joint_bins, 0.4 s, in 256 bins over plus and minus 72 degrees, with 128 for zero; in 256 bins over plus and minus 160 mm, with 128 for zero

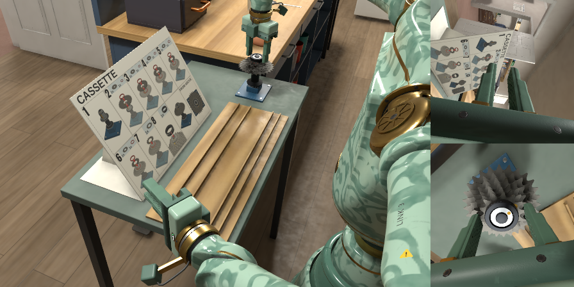R joints 93 62 -93 94 -123 102 113, 486 -374 141, 0 0 -100, -93 38 0, 58. L joints 43 99 -77 125 -89 -41 93, 439 354 229, 88 -47 -1, 0 -1 100, 17. Torso joints 367. Base. Camera 152 741 734, 30 -70 -64, -92 -40 1

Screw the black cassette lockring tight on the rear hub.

140 126 123 132 122 143 111 135 128 128 128 128 128 128 128 40 128 128 128 128
